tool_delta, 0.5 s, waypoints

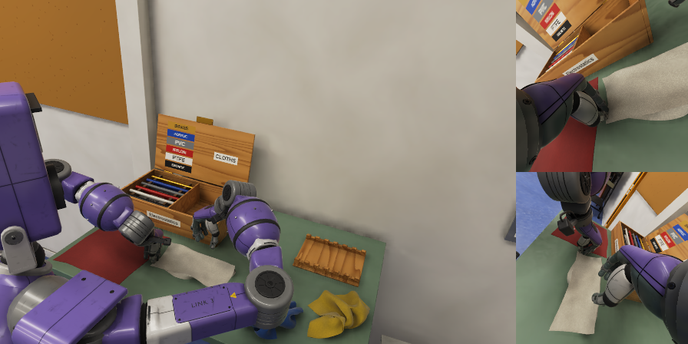R -111 664 838, -1 100 0, -78 0 62, 38, tips 15 20 124, 21 73 126, 4 73 125, -13 73 121. L -276 772 875, -7 100 1, -4 1 -100, 0, tips 15 -41 123, 21 -51 125, 4 -55 124, -13 -50 122. Base. Camera 787, 3 46 89, 100 -6 0

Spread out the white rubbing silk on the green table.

R500500500500500500505t500497500i500503499m500503500r500503500 L499501490499500500510t500508501i500491500m500495501r500490500 B500500500
